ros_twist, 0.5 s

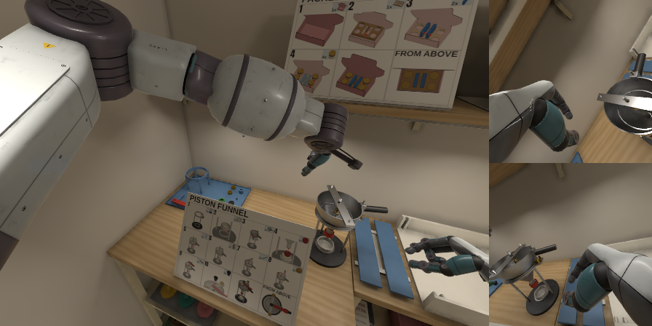R 518 -445 175, 27 71 -65, 93 -36 0, 10, tips 21 37 153, 23 80 154, 8 54 93. L 706 -152 342, 29 25 -93, -83 55 -11, 15, tips 21 -33 153, 23 -83 155, 9 -54 93. Base. Camera 139 10 696, 85 9 -52, 10 -99 0

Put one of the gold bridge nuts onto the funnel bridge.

right_twist: {linear: {x: 0.000, y: 0.000, z: 0.000}, angular: {x: 0.00, y: 0.00, z: 0.00}}
right_gripper: {position: 0.010}
right_thumb: {thumb_x: 0.000, thumb_y: 0.000, thumb_z: 0.000}
right_index: {index_x: 0.000, index_y: 0.000, index_z: 0.000}
right_middle: {middle_x: 0.000, middle_y: 0.000, middle_z: 0.000}
left_twist: {linear: {x: 0.037, y: 0.059, z: -0.008}, angular: {x: -0.12, y: 0.07, z: 0.66}}
left_gripper: {position: 0.015}
left_thumb: {thumb_x: 0.000, thumb_y: 0.000, thumb_z: 0.000}
left_index: {index_x: 0.000, index_y: 0.000, index_z: 0.000}
left_middle: {middle_x: 0.000, middle_y: 0.000, middle_z: 0.000}
cmd_vel: {linear: {x: 0.000, y: 0.000}, angular: {z: 0.000}}
